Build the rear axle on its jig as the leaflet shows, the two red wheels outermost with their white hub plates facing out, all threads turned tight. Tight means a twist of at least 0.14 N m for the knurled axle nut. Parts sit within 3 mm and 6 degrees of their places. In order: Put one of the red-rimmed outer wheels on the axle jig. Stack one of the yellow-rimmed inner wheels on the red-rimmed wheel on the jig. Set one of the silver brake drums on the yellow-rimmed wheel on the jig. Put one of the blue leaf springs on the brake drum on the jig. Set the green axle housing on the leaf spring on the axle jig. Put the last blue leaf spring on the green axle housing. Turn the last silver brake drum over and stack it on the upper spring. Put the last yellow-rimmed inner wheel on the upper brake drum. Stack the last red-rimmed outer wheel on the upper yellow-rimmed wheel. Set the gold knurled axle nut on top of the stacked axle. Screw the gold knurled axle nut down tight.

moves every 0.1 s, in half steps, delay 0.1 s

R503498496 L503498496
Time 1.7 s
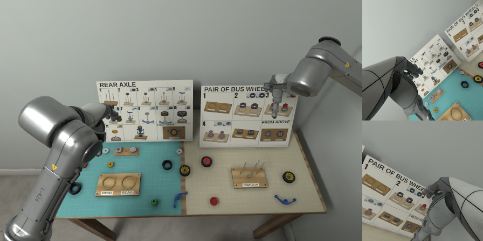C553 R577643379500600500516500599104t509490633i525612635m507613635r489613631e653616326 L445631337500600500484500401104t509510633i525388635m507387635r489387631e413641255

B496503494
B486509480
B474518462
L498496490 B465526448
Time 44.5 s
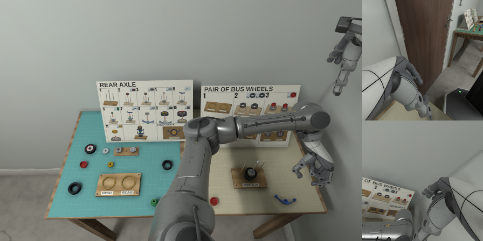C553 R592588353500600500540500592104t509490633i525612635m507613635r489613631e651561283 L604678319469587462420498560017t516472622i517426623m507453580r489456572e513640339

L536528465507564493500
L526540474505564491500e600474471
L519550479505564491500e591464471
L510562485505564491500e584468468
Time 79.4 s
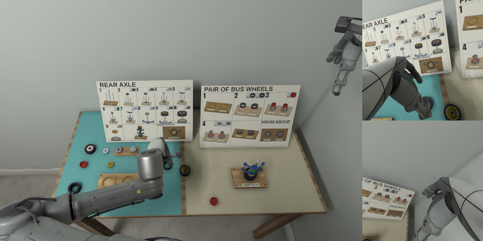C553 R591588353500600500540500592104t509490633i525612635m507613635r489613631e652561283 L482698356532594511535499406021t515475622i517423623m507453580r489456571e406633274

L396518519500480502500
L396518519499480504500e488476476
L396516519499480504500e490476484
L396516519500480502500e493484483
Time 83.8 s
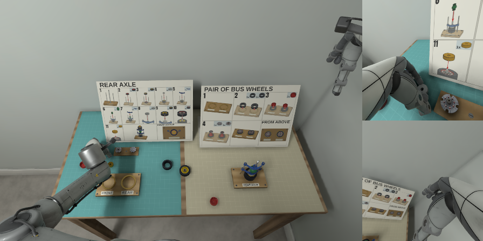C553 R591588353500600500540500592104t509490633i525612635m507613635r489613631e652561283 L408726376521596521575498434012t517468622i518428623m507453576r489456567e407638269

L501488496
L503472494
L505446497i500502500r500500499
L511426496502506500500
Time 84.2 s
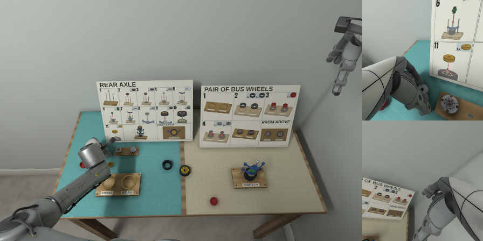C553 R591588353500600500540500592104t509490633i525612635m507613635r489613631e652561283 L408724376521596520575498434012t517468622i518429623m507453573r489455565e406636268

L530418490500516500500e477420503
L552420488500526500500i501503499e479412503
L577434483500540500500e486422510
L596454480500550500500
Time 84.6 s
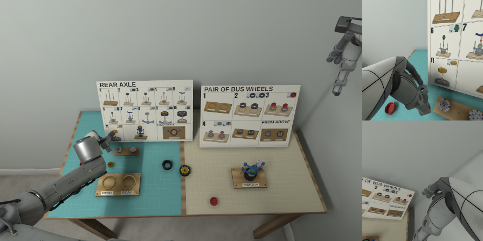C553 R591588353500600500540500592104t509490633i525612635m507613635r489613631e652561283 L414708374522596519568499427012t517468622i518428624m507453573r489455565e401621267

L605468478498554498500
L607472478498556498500t500497500i500504499
L609472478500556498500t500497500
L611474476500556498500
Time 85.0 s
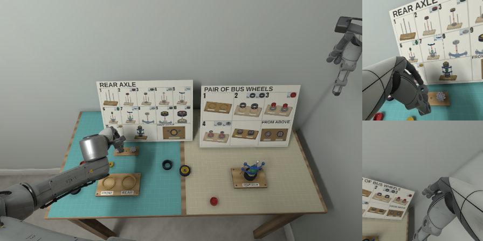C553 R591588353500600500540500592104t509490633i525612635m507613635r489613631e652561283 L435701370527596509536498407012t517468622i518428624m507453573r489455564e400609270

L609474476498558498500
L611474478498558498500t500496499i500503499
L611472478500556498500t500501500i500500501m500500507r500501506
L607472478500554498500
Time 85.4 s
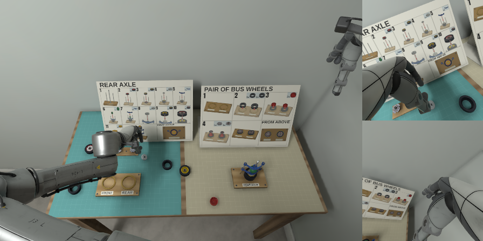C553 R591588353500600500540500592104t509490633i525612635m507613635r489613631e652561283 L458696365529596497496498400007t517466622i518432623m507453573r489455564e402600278

L567480484500536498500r500501506
hold
hold
hold
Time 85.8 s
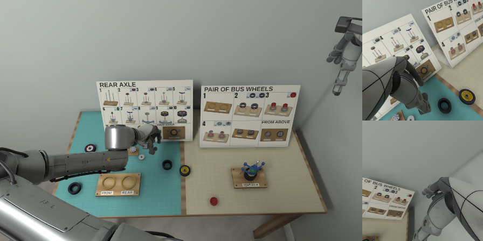C553 R592589354500600500540500592104t509490633i525612635m507613635r489613631e652561283 L472692363527596490471498404009t517467622i518431624m507453580r489457571e405594286

L501498496500500500500
hold
hold
hold
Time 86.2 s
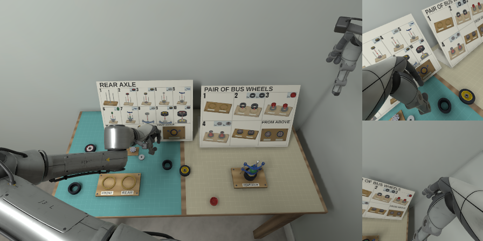C553 R591588353500600500540500592104t509490633i525612635m507613635r489613631e652561283 L472693363528596490471498404009t517467622i518431624m507453580r489457572e406594286

hold
L491490495500490500500t500503500i500498499
L481480493500478500500t499506500i499494499
L467470491500464500500t499508500i499492500
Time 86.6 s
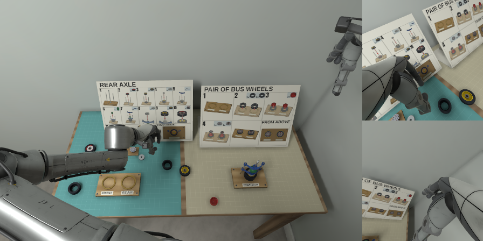C553 R591588353500600500540500592104t509490633i525612635m507613635r489613631e652561283 L472692363528596490473498404009t517467622i518431624m507453580r489457572e405594286

L457462491500452500500
L449458490500442500500
L449462490502438500500
L455474491502436502500
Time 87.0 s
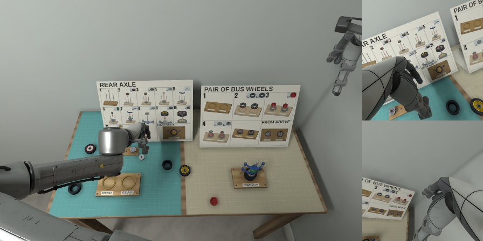C553 R591588353500600500540500592104t509490633i525612635m507613635r489613631e652561283 L463685362530595500506498400021t516475622i517423624m507453580r489457572e402593275

L463486492500434502500e494536485
L471502493500434500500e499536506
L477518494500436502500
L483534495500436502500
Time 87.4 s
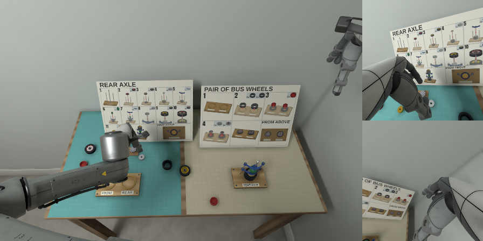C553 R591588353500600500540500592104t509490633i525612635m507613635r489613631e652561283 L454682361527595514551498414021t515475622i517423624m507453580r489457572e400600269

L491544495500436502500
L497558493500436502500
L503568496500436502500
L509572497500436500500
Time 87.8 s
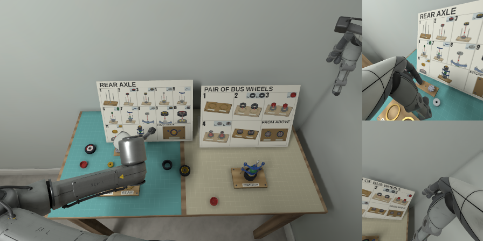C553 R591588353500600500540500592104t509490633i525612635m507613635r489613631e652561283 L450692361517595524585498447021t515475622i517423624m507453580r489457572e403618275

L510570498498440500500e557624535
L510562498498448502500e556598533
L509550497500458502500e551578526
L507536497500470502500e540556518
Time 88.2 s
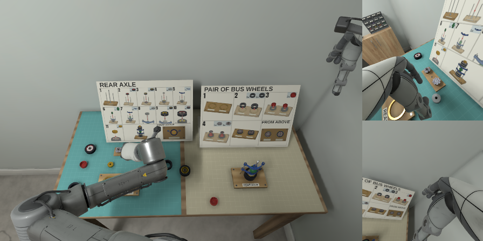C553 R591588353500600500540500592104t509490633i525612635m507613635r489613631e652561283 L450706361506596529599498488021t515475622i517423624m507453580r489457572e413643281

L505522497500480500500e528536514
L502510498500490500500
hold
hold
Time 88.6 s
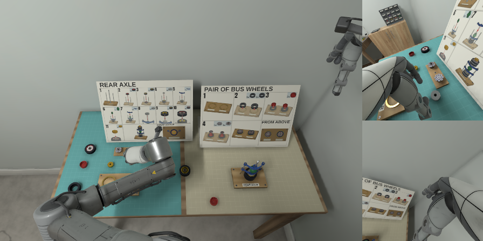C553 R591588353500600500540500592104t509490633i525612635m507613635r489613631e652561283 L451712361500596529600498504021t515475622i517423624m507453580r489457572e418651283

L503498496
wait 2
L501510506
L500524514
L501534518
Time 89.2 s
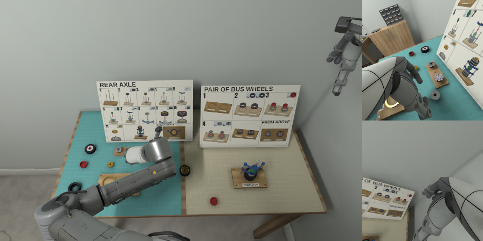C553 R591588353500600500540500592104t509490633i525612635m507613635r489613631e652561283 L451713362500596529600498504021t515475622i517423624m507453580r489457572e419652283

L501538520
L502536516
L500530510
L501524504e511508508
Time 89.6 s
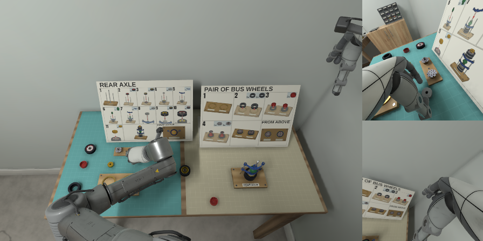C553 R591589353500600500540500592104t509490633i525612635m507613635r489613631e652561283 L451722366500596529600498504021t515475622i517423624m507453580r489457572e423656285

L502520498
L500510498
L500504498
hold
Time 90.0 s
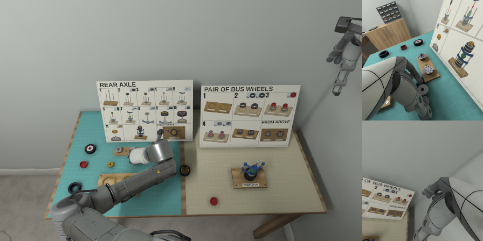C553 R591588353500600500540500592104t509490633i525612635m507613635r489613631e652561283 L451726367500596529600499504021t515475622i517423623m507453580r489457572e424658286

hold
Lt500498500i500501500
Lt501495500i500504500
hold
Lt501495501
